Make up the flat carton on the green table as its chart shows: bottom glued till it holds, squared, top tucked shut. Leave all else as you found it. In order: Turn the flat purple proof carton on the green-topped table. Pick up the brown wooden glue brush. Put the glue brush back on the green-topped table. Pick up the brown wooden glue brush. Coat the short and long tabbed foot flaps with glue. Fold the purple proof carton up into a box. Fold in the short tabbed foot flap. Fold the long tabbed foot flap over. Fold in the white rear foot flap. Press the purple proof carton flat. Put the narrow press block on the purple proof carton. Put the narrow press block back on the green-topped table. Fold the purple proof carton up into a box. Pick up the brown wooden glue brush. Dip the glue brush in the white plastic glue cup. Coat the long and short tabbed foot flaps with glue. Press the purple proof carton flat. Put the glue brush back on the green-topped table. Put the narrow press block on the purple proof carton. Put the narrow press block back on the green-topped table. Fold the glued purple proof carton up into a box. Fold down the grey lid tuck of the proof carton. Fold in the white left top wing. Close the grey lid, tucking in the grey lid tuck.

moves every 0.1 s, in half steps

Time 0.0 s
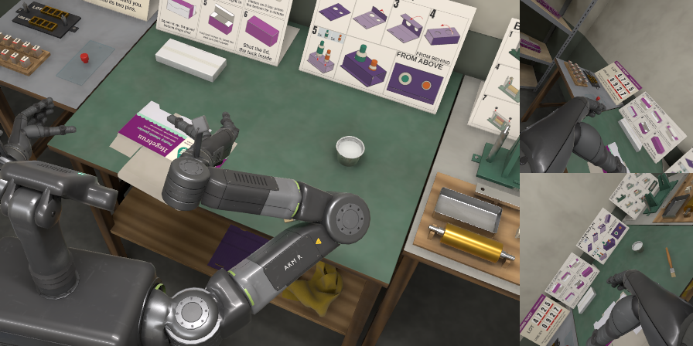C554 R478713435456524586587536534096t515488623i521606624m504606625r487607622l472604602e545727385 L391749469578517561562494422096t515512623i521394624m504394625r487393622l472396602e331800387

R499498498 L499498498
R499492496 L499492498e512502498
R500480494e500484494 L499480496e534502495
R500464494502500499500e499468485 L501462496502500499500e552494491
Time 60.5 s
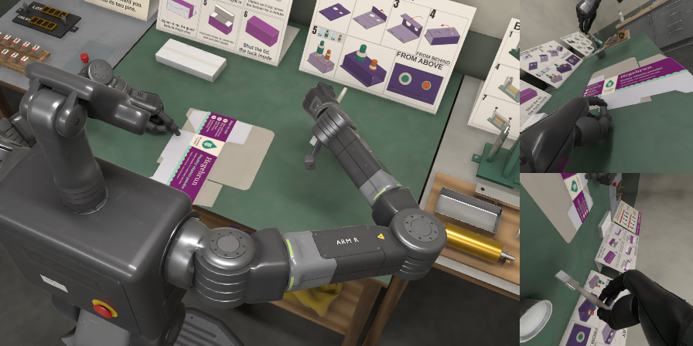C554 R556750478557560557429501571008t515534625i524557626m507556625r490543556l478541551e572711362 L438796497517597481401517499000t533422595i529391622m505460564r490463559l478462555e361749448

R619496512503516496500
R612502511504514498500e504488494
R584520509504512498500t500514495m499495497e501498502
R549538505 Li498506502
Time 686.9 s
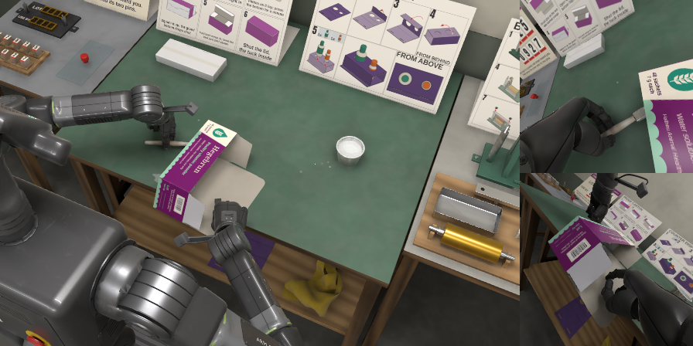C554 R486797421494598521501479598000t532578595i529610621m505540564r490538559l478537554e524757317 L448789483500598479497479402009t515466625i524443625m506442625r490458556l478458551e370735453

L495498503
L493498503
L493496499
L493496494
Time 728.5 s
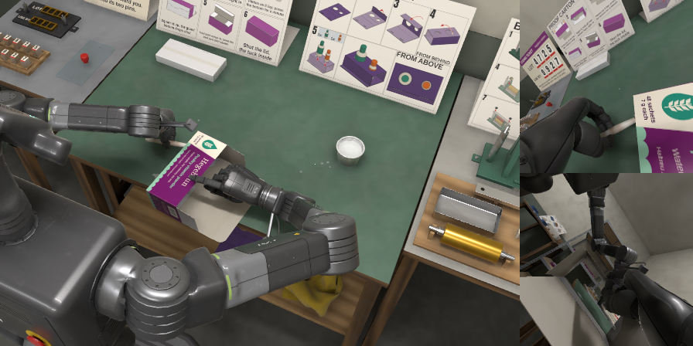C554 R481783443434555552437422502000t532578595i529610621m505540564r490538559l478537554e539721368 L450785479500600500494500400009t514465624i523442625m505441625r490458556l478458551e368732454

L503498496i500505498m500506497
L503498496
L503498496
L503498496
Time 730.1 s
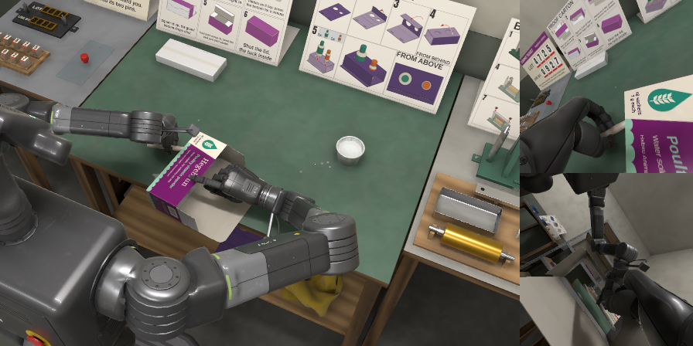C554 R481783443434555552437422502000t532578595i529610621m505540564r490538559l478537554e539721368 L451785475500600500494500400008t515466624i524443625m506442624r490458556l478458551e370734454

L470504503
L461506512
L461506512e463492502
L475502508
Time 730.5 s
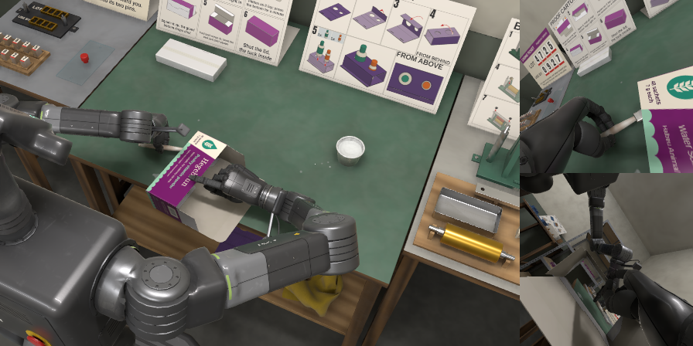C554 R481783443434555552437422502000t532578595i529610621m505540564r490538559l478537554e539721368 L444787477500600500494500400008t515466624i524443625m506442624r490458556l478458551e364734454

Ri500487504 L489500501
L497498499
hold
hold
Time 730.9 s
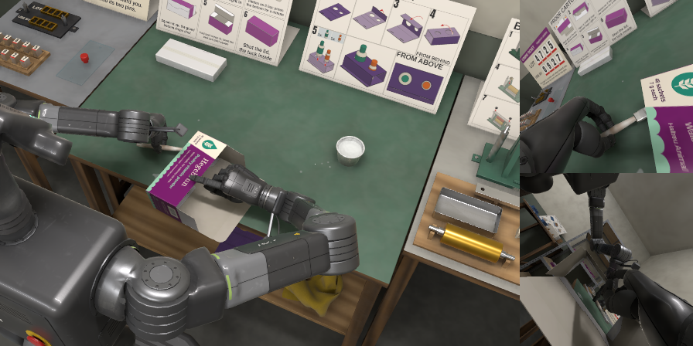C554 R481783443434555552437422502000t532578595i529610621m505540564r490538559l478537554e539721368 L444787477500600500494500400008t515466624i524443625m506442624r490458556l478458551e363733454

L484500503
L473502508
L475504508
hold
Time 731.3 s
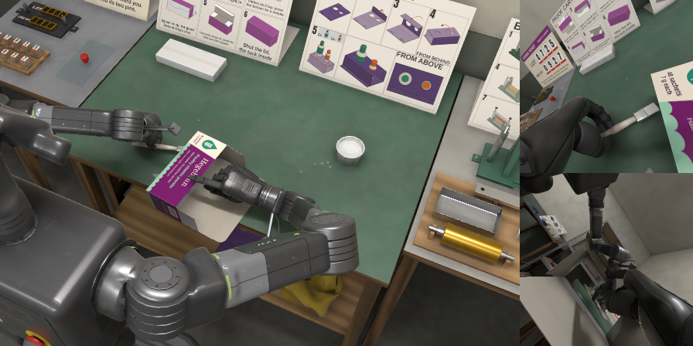C554 R480783443434555552437422502000t532578595i529610622m505540564r490538559l478537554e539721368 L440787479500600500494500400008t515466624i524443625m506442624r490458556l478458551e359733454

hold
Ri500487503
L499498498
hold
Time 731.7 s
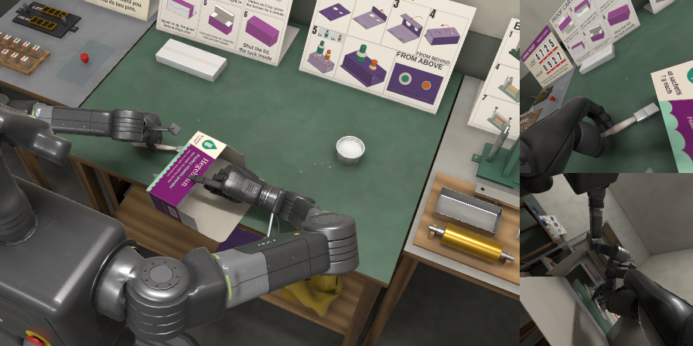C554 R481783443434555552437422502000t532578595i529610621m505540564r490538559l478537554e539721368 L440788479500600500494500400008t515466624i524443625m506442624r490458556l478458551e359733453

Lt502489497m500505498
hold
hold
hold
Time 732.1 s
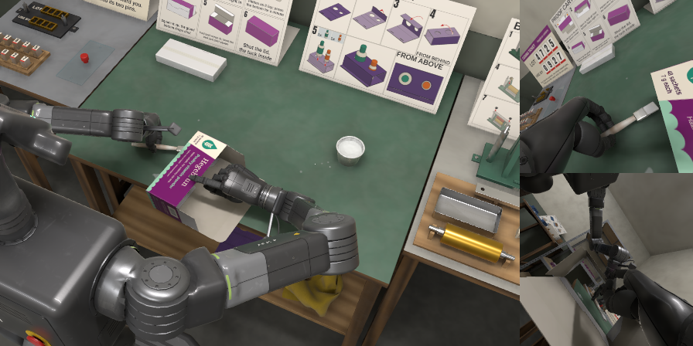C554 R480783443434555552437422502000t532578595i529609621m505540564r490538559l478537554e539721368 L440788479500600500494500400008t515466624i524442625m506442624r490458556l478458551e359733453

Ri500488504
hold
hold
hold
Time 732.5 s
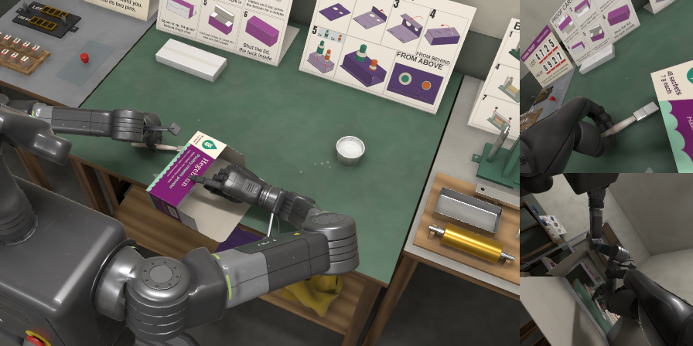C554 R481783443434555552437422502000t532578595i529610621m505540564r490538559l478537554e539721368 L440788479500600500494500400008t515466624i524442625m506442624r490458556l478458551e359733453

hold
hold
hold
Ri500488503
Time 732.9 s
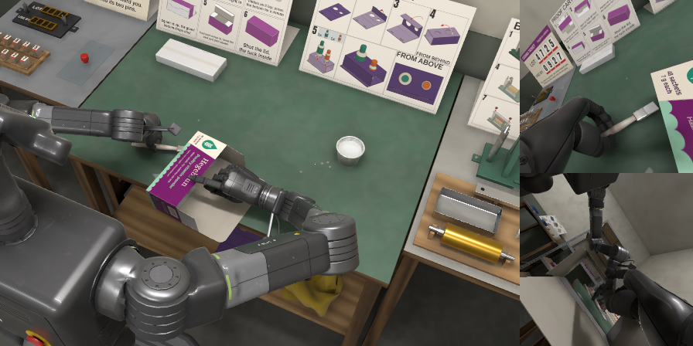C554 R481783443434555552437422502000t532578595i529610621m505540564r490538559l478537554e539721368 L440788479500600500494500400008t515466624i524442625m506442624r490458556l478458551e359733453

hold
hold
hold
hold
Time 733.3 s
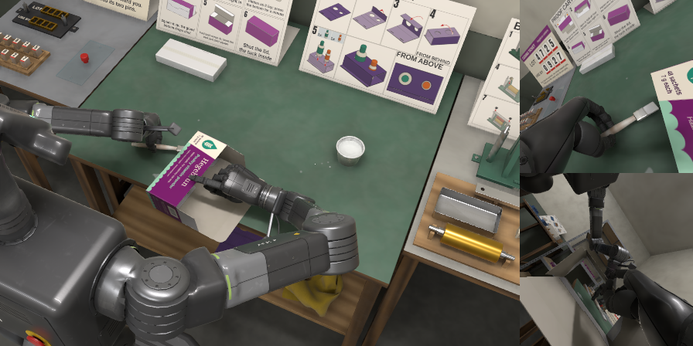C554 R481783443434555552437422502000t532578595i529610621m505540564r490538559l478537554e539721368 L440788479500600500494500400008t515466624i524442625m506442624r490458556l478458551e359733453

hold
hold
hold
hold
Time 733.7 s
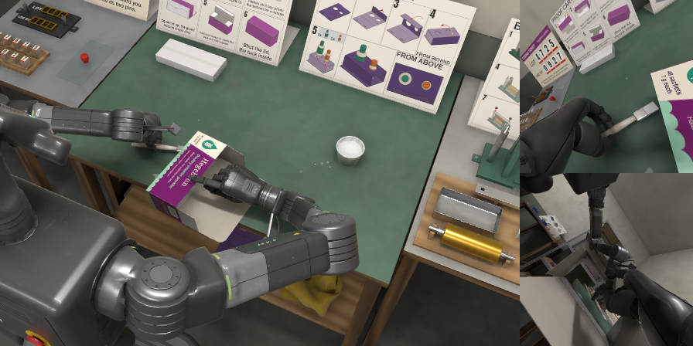C554 R481783443434555552437422502000t532578595i529610621m505540564r490538559l478537554e539721368 L440788479500600500494500400008t515466624i524442625m506442624r490458556l478458551e359733453

hold
hold
hold
hold
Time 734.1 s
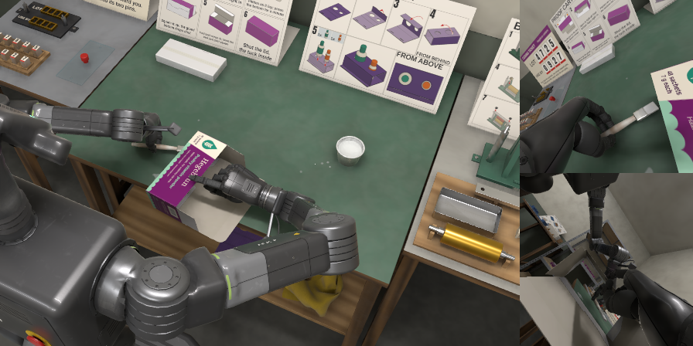C554 R481783443434555552437422502000t532578595i529610621m505540564r490538559l478537554e539721368 L440788479500600500494500400008t515466624i524442625m506442624r490458556l478458551e359733453

hold
hold
hold
hold
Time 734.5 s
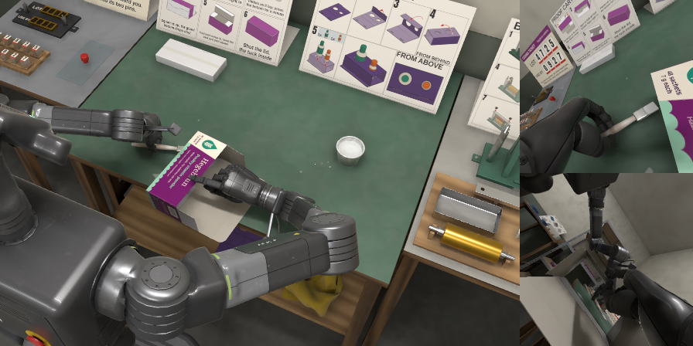C554 R481783443434555552437422502000t532578595i529610621m505540564r490538559l478537554e539721368 L440788479500600500494500400008t515466624i524442625m506442624r490458556l478458551e359733453

hold
hold
hold
hold
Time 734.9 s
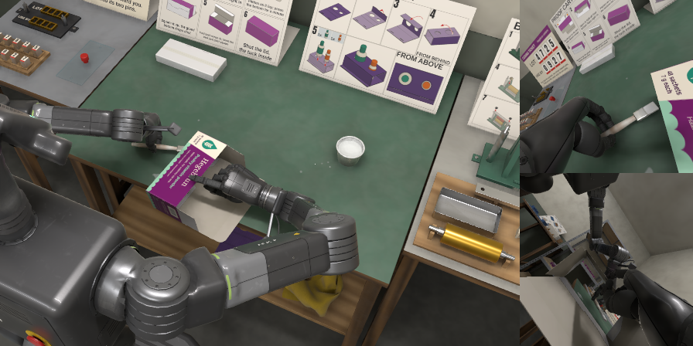C554 R481783443434555552437422502000t532578595i529610621m505540564r490538559l478537554e539721368 L440788479500600500494500400008t515466624i524442625m506442624r490458556l478458551e359733453

Lt501489497m500504499
Ri499488504
hold
hold
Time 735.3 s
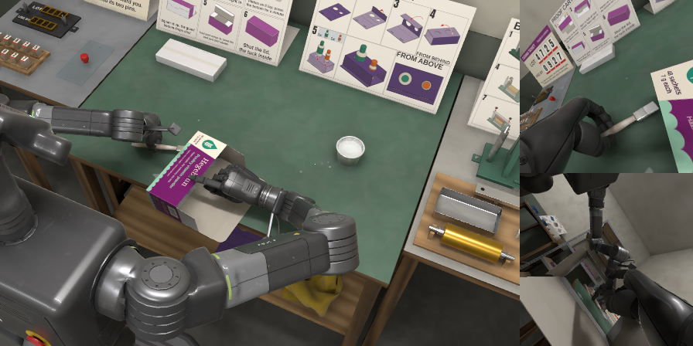C554 R481783443434555552437422502000t532578595i528610621m505540564r490538559l478537554e539721368 L440788479500600500494500400008t515465624i524442625m506442625r490458556l478458551e359733453

hold
hold
hold
Ri501487503
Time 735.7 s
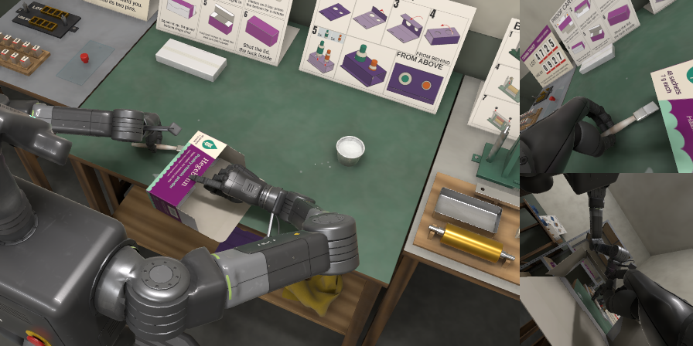C554 R481783443434555552437422502000t532578595i528610621m505540564r490538559l478537554e539721368 L440788479500600500494500400008t515465624i524442625m506442625r490458556l478458551e359733453

hold
hold
hold
hold
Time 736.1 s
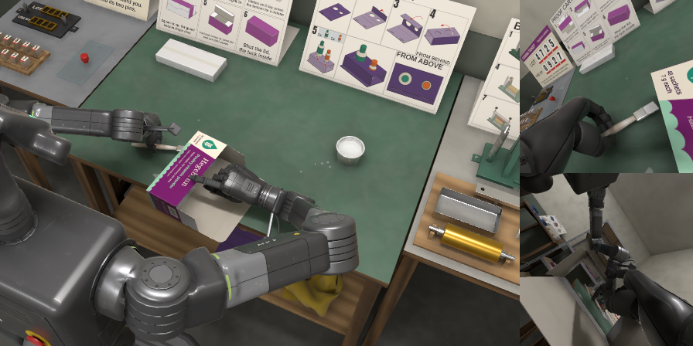C554 R480783443434555552437422502000t532578595i529610621m505540564r490538559l478537554e539721368 L440788479500600500494500400008t515465624i524442625m506442625r490458556l478458551e359733453

hold
Ri500488504
hold
hold
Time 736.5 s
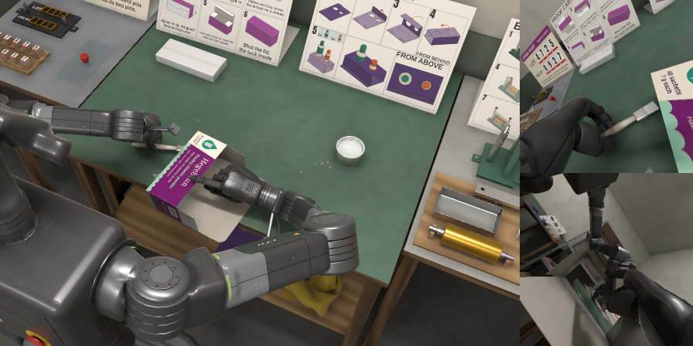C554 R481783443434555552437422502000t532578595i529610621m505540564r490538559l478537554e539721368 L440788479500600500494500400008t515465624i524442625m506442625r490458556l478458551e359733453

hold
hold
hold
hold
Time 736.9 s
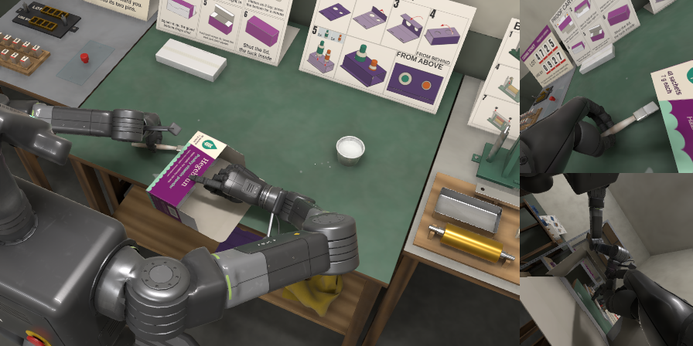C554 R481783443434555552437422502000t532578595i529610621m505540564r490538559l478537554e539721368 L440788479500600500494500400008t515465624i524442625m506442625r490458556l478458551e359733453

hold
hold
hold
hold
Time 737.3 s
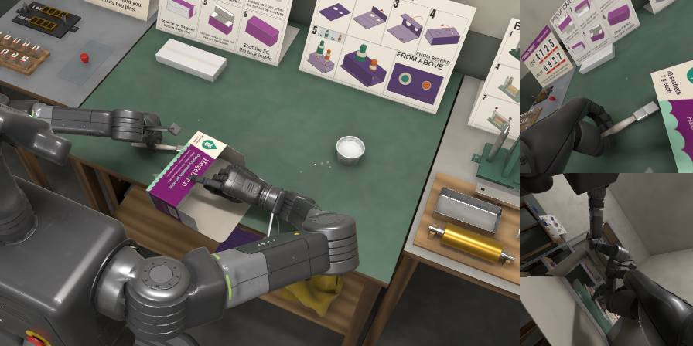C554 R481783443434555552437422502000t532578595i529610621m505540564r490538559l478537554e539721368 L440788479500600500494500400008t515465624i524442625m506442625r490458556l478458551e359733453

hold
hold
hold
hold
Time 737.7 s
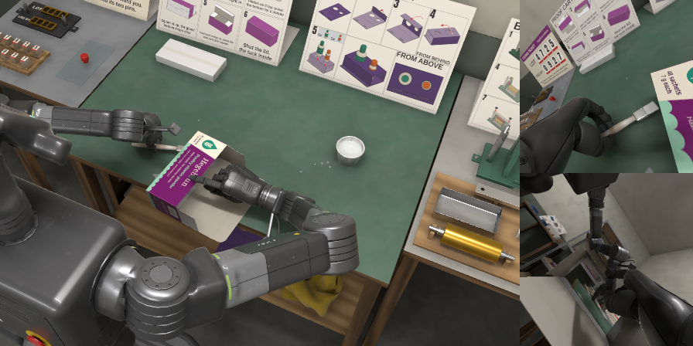C554 R481783443434555552437422502000t532578595i529610621m505540564r490538559l478537554e539721368 L440788479500600500494500400008t515465624i524442625m506442625r490458556l478458551e359733453

hold
hold
Ri500487503
hold
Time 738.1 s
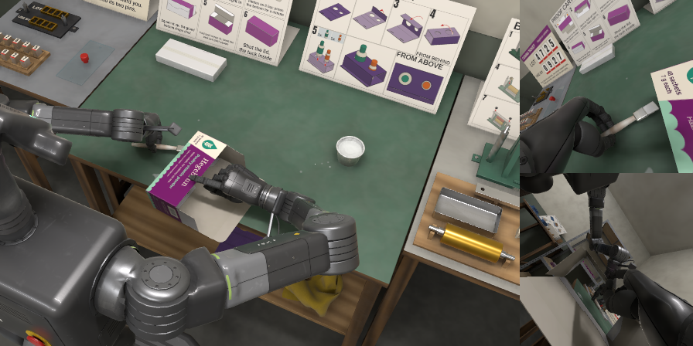C554 R481783443434555552437422502000t532578595i529610621m505540564r490538559l478537554e539721368 L440788479500600500494500400008t515465624i524442625m506442625r490458556l478458551e359733453

hold
hold
hold
hold
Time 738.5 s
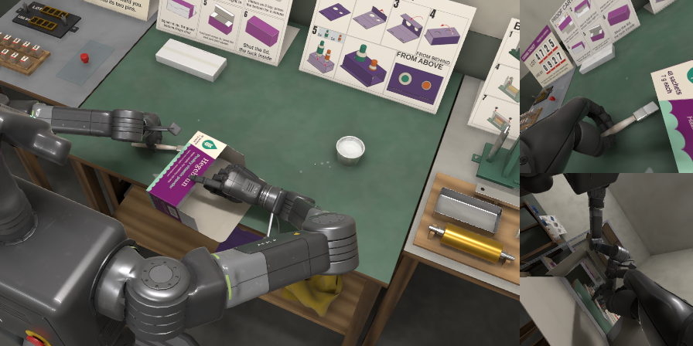C554 R480783443434555552437422502000t532578595i529609621m505540564r490538559l478537554e539721368 L440788479500600500494500400008t515465624i524442625m506442625r490458556l478458551e359733453

hold
Lt500489497m500505498
hold
Ri501488504
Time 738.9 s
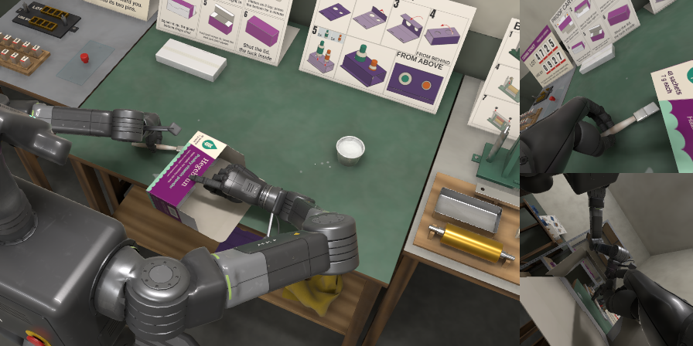C554 R480783443434555552437422502000t532578595i529609621m505540564r490538559l478537554e539721368 L440788479500600500494500400008t515465625i524442625m506442625r490458556l478458551e359733453

hold
hold
hold
hold
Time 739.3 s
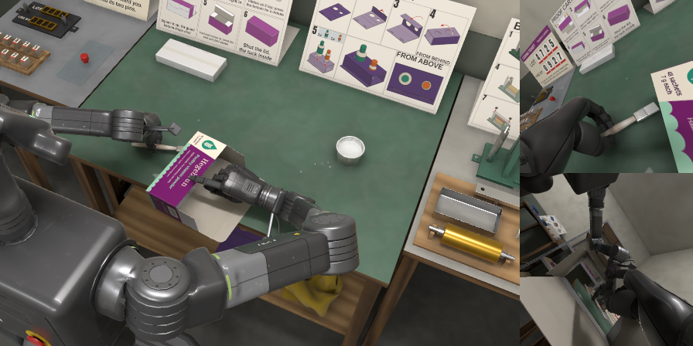C554 R481783443434555552437422502000t532578595i530610621m505540564r490538559l478537554e539721368 L440788479500600500494500400008t515465625i524442625m506442625r490458556l478458551e359733453

hold
Ri499488503
hold
hold
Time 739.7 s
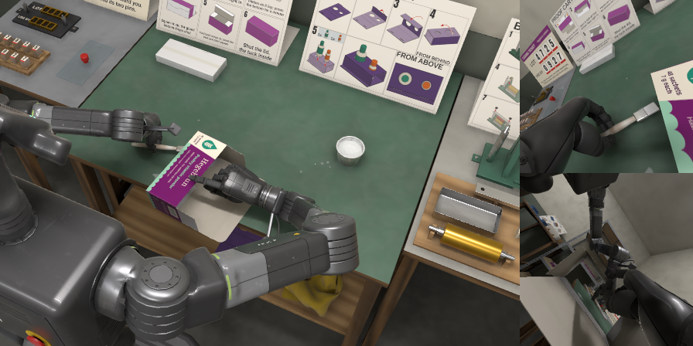C554 R481783443434555552437422502000t532578595i529610621m505540564r490538559l478537554e539721368 L440788479500600500494500400008t515465625i524442625m506442625r490458556l478458551e359733453

hold
Ri500488504
hold
hold
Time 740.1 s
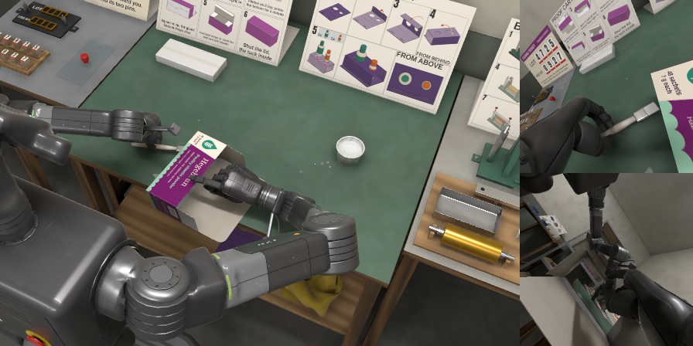C554 R481783443434555552437422502000t532578595i529610621m505540564r490538559l478537554e539721368 L440788479500600500494500400008t515465625i524442625m506442625r490458556l478458551e359733453

hold
hold
hold
hold
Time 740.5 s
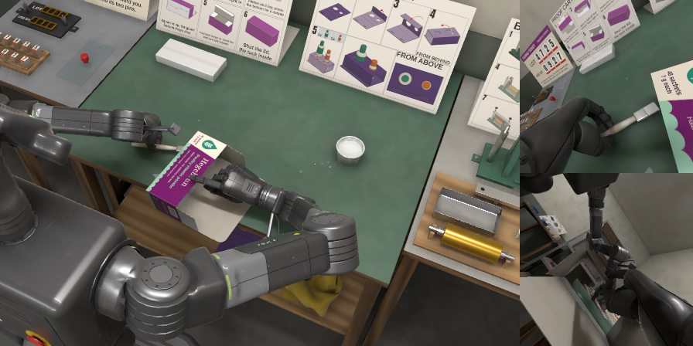C554 R481783443434555552437422502000t532578595i529610621m505540564r490538559l478537554e539721368 L440788479500600500494500400008t515465625i524442625m506442625r490458556l478458551e359733453

hold
Ri500487503
hold
hold
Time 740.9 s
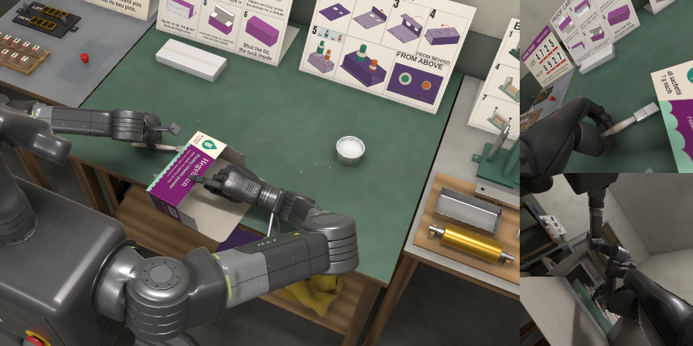C554 R480783443434555552437422502000t532578595i529610621m505540564r490538559l478537554e539721368 L440788479500600500494500400008t515465625i524442625m506442625r490458556l478458551e359733453

hold
hold
hold
hold
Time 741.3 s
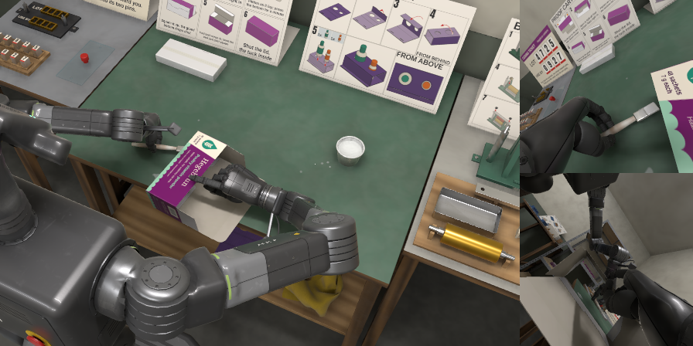C554 R480783443434555552437422502000t532578595i529610621m505540564r490538559l478537554e539721368 L440788479500600500494500400008t515465625i524442625m506442625r490458556l478458551e359733453

Lt501489496i499504499m500506497
hold
Ri500488504
hold
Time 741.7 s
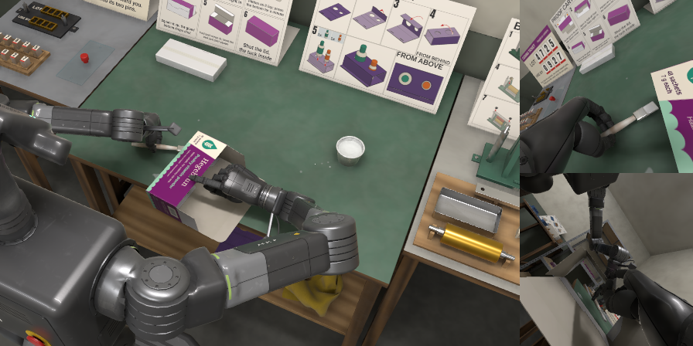C554 R480783443434555552437422502000t532578595i529610621m505540564r490538559l478537554e539721368 L440788479500600500494500400008t515465624i524442625m507442625r490458556l478458551e359733453

hold
hold
hold
hold
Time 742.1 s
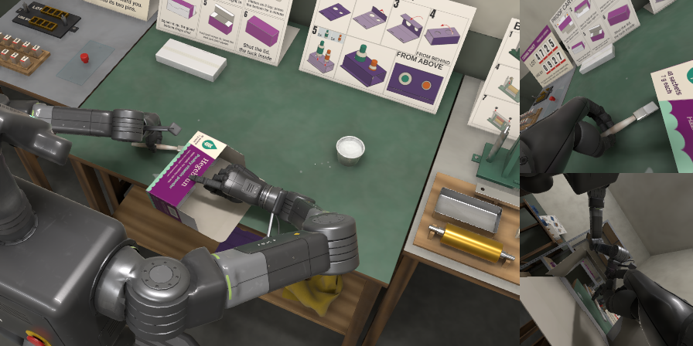C554 R481783443434555552437422502000t532578595i529610621m505540564r490538559l478537554e539721368 L440788479500600500494500400008t515465624i524442625m507442625r490458556l478458551e359733453

hold
hold
hold
hold
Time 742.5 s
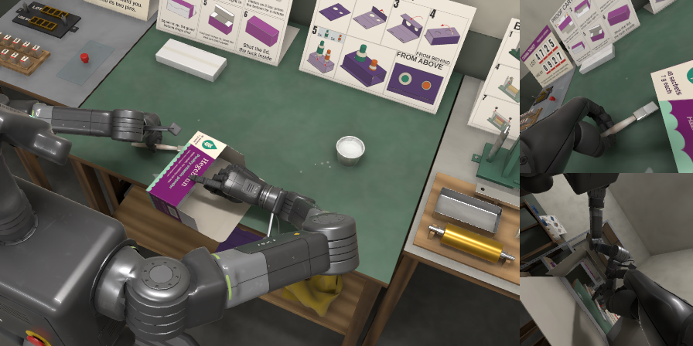C554 R481783443434555552437422502000t532578595i529610621m505540564r490538559l478537554e539721368 L440788479500600500494500400008t515465624i524442625m507442625r490458556l478458551e359733453

hold
R501500497 L464476490505502497500
R500494496 L434458482510506493500
R499488498 L421458473518512487500
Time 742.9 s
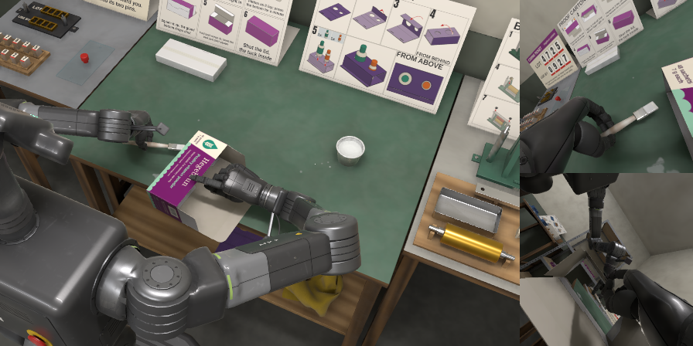C554 R481782443434555552437422502000t532578595i529607622m505540564r490538559l478537554e540720368 L433783477503600504492504400008t516465624i524442625m507442625r490458556l478458551e352731453

R496486502 L439476469524518480500
R494492512i500491502 L455488466527520478500
R494498516i499492502 L462490467529520477500e418492466
R493506514 L467490467529520477500
